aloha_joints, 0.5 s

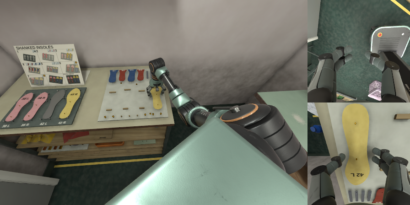R joints 29 21 78 19 -108 -65, 552 -386 898, 0 0 -100, 49 87 0, 65, tips 0 -42 146, 12 40 146, -12 40 146. L joints -38 9 128 0 -92 89, 207 290 774, -3 13 -99, -11 -99 -12, 30, tips 0 24 145, 12 -23 147, -12 -23 147. Torso joints 758. Base. Head -36 52. Camera 113 -45 1512, 50 -36 -79, -59 -81 0
[-0.666, 0.156, 2.232, 0.000, -1.598, 1.559, 0.24, 0.000, 0.024, 0.145, 0.012, -0.023, 0.147, -0.012, -0.023, 0.147, 0.512, 0.365, 1.366, 0.334, -1.886, -1.130, 0.51, 0.000, -0.042, 0.146, 0.012, 0.040, 0.146, -0.012, 0.040, 0.146, 0.758, 0.000, 0.000, 0.000, -0.630, 0.908]

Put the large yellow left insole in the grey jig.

[-0.666, 0.156, 2.232, 0.000, -1.598, 1.559, 0.24, 0.000, 0.024, 0.145, 0.012, -0.023, 0.146, -0.012, -0.023, 0.146, 0.501, 0.356, 1.307, 0.322, -1.820, -1.170, 0.51, 0.000, -0.041, 0.146, 0.012, 0.039, 0.146, -0.012, 0.041, 0.146, 0.758, 0.000, 0.000, 0.000, -0.629, 0.908]
